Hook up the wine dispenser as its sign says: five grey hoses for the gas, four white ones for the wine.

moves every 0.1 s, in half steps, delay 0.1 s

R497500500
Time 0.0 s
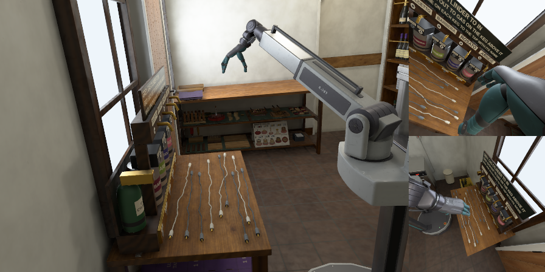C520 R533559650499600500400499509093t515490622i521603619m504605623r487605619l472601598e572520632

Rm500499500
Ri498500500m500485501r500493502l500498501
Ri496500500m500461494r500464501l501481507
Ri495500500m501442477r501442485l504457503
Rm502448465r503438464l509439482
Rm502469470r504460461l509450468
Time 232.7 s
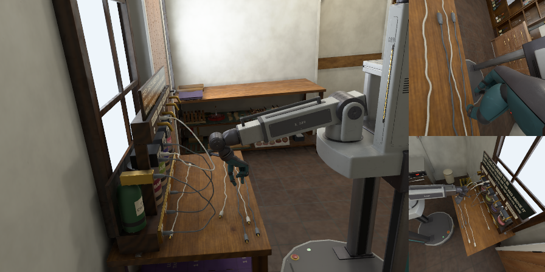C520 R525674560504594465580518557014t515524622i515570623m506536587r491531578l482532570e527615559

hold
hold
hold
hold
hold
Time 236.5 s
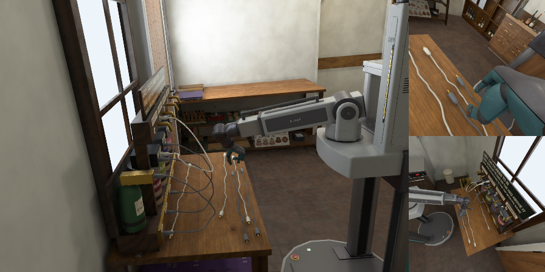C520 R525675618486598515593508537014t515524622i515570623m506536587r491531578l482532570e531617588

R483516600528514505500
R483514600530514503500
R482516601531514502500
R482516601530514503500t500501500i500501500
R483516600528512502500t500504500i500498500
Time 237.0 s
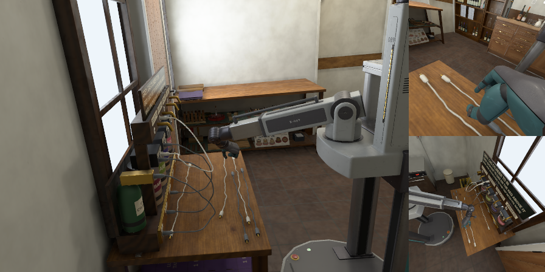C520 R521679646486590542597503526014t515524622i515570623m506536587r491531578l482532570e524627604

R483516600530512501500
R484516594528512499500t500504500
R486514584524510500500i500498500
R488512569520506501500
R490508546516504500500i500498500
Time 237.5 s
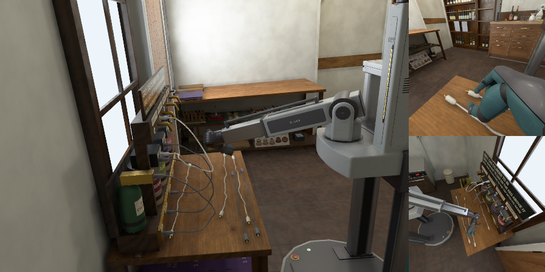C520 R517683673491577563599498515008t516529622i515568623m506536587r491531578l482532570e515638622

R494502524t500503499i500498500
R498500507t501513496i502489498m500499497r500499497l501500498
Rt499500500i499500500m501500500r499500500l501500501
Rt500503499i500496499m500500499r500500499l501500500
R498502501t499493502i498506501m500500502r500500501l500500502
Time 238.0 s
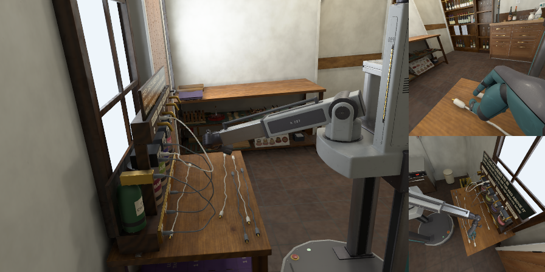C520 R516684677493574567599497514000t516535620i516563622m507536586r491531577l482532569e513641626

R498508513i500503500
R497518524m500500501
R496528535500498500500i500501500
R497534542500496500500
R499538538
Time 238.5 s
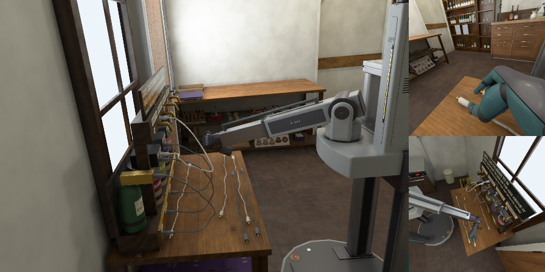C520 R516689684492574567599497515007t515530622i515566622m506536587r491531578l482532570e513645630

R497540530
R497534518
R499528508
R500516503
hold
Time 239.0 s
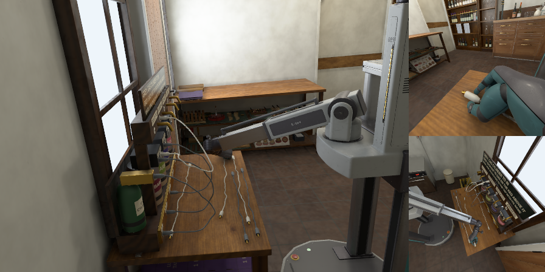C520 R515697689491573567599498516006t518530621i515566623m506536587r491531578l482532570e512653637

Rt497501500
Rt499512496i502489497m500499497r500499497l501500498
Rt500523491i503478493m500498496r500499496l502499496
Rt500522491i503478493m500498496r500499496
R497502500t500512496i502487497m500498496r500499496l502500496
Rt500511496m500498496r500499496l502500496
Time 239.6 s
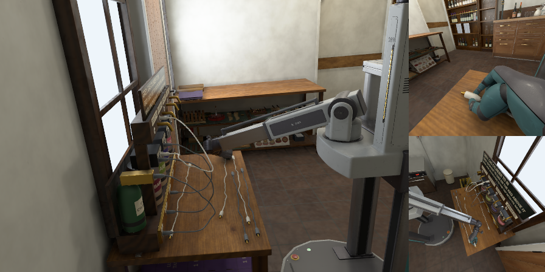C520 R515697690491573567599497516000t517536620i516562622m506534583r492530575l483531567e512654637

R497504500m500498496r500499496
R499506498t500513496i502484496m500499496r500499496l501499496
R499508498m500499496r500499496l500499496
Rm500499496r500499496
R498508501t499513495m500499496r500499496l500500498
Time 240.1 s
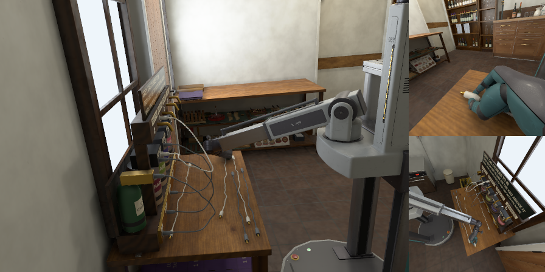C520 R515698689491573567599497516000t518536620i517562622m507532577r492529570l484530560e512654637

Rm500499496r500499496l500501498
hold
Rm500500497r500500497l500501499
hold
R496504501
R497488500m500501498r500501498
R497466500500498500500
R493440492500494500500t501512496i502489497r500501498l501500500
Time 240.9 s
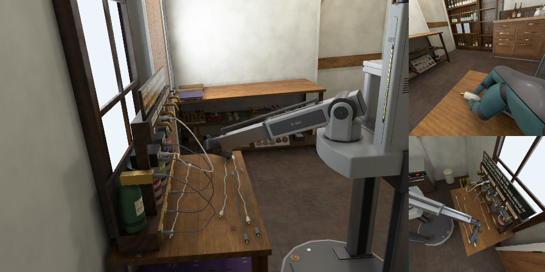C520 R515696689491574567599497516000t517536621i516561622m507532571r492528565l483531557e512653637

R486428481500488500500t501506498i501495499r500501497
R475432466498478501500t501505498i500498499
R468442454497470503500t501506498i500496499
R462446448497466503500t501505498i500497499
R461448449498464501500t501509498i501491498l500500501
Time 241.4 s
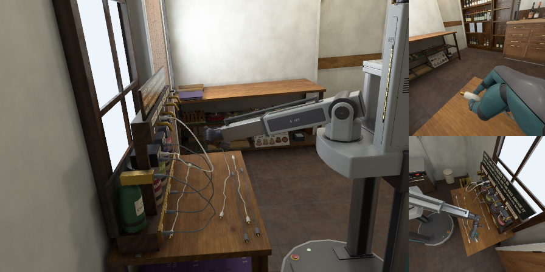C520 R509678681477575563594499535000t517535621i516562622m507532570r492529564l483531556e515637627

R461450449498464501500r499500499
R461450449497464503500t501510498i501489498
R461448449496464501500t501508498i501491498
R462450451497464500500t501510497i501489498
R459450450497464503500t501509497i501493499
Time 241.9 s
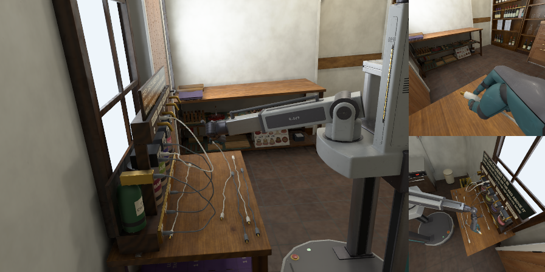C520 R497663666457576549576501564000t517535622i516561622m507532570r492529564l483531556e521623613

R461450452496466501500t501512496i501491498
R461450452497466500500t502514495i502489497
R459450450496464501500t502516494i502487497
R459450450496464501500t502517493i502484496
R459448450497464500500t503518492i503482494
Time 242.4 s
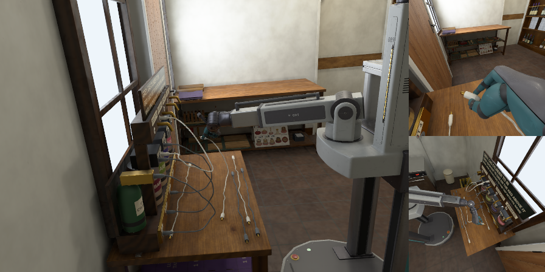C520 R486649651443577529551505586000t517537622i516562622m507532570r492529564l483531556e525609603

R461450452497464500500t503519492i503481494
R459450453497464500500
R459448453496464498500t502518492
R458450452494466500500
R455452454497466500500
